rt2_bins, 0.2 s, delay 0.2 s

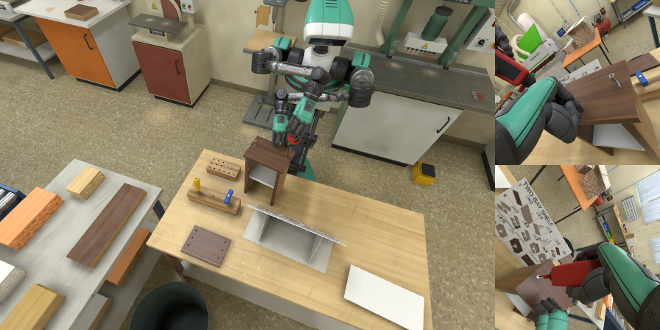R 567 8 495, 6 -32 -95, 99 15 1, 39, tips 15 20 125, 23 79 127, 5 70 126, -12 61 121, -27 66 109. L 520 -76 335, 31 6 -95, -92 -24 -32, 0, tips 21 -44 80, 17 -51 125, 6 -44 75, -10 -40 66, -22 -39 60. Base. Camera 1312 44 1209, -58 -18 -80, -33 94 3

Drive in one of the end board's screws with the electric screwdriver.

0 128 128 128 128 128 128 197 127 128 128 129 129 128 128 128 128 128 128 128 128 128 128 128 128 128 128 128 128 255 128 128 128 128 128 128 128 128 128 128 128 128 128 128 128 128 128 128
